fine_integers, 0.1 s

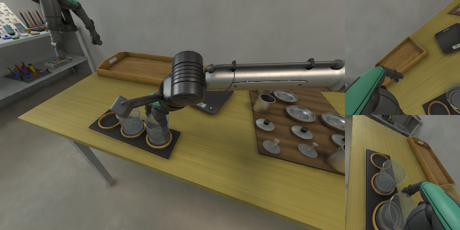R 511 43 231, 2 0 -100, 87 50 1, 96, tips 16 -8 124, 24 102 125, 6 103 125, -10 41 63, -22 39 58. L 602 233 420, 1 -1 -100, -94 34 -2, 96, tips 15 9 124, 24 -102 125, 6 -102 125, -10 -41 66, -21 -39 60. Base. Head 0 24. Camera 239 0 525, 73 0 -69, 0 -100 0
51063,4335,23055,15660,27099,160,9567,1551,-814,12358,2388,10239,12545,591,10267,12530,-1013,4112,6318,-2172,3919,5788,60183,23262,42020,-18025,25649,-225,9600,1515,861,12412,2384,-10242,12542,586,-10246,12518,-980,-4066,6640,-2147,-3878,5954,0,0,0,7,4173

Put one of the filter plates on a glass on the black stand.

51095,4341,23410,15659,27097,160,9537,1556,-828,12354,2380,10227,12551,583,10324,12521,-1013,4113,6518,-2072,3919,5988,60187,23265,42018,-18026,25649,-226,9600,1517,877,12435,2376,-10251,12540,580,-10264,12517,-985,-4068,6589,-2146,-3920,5938,-1,5,4,4,4173
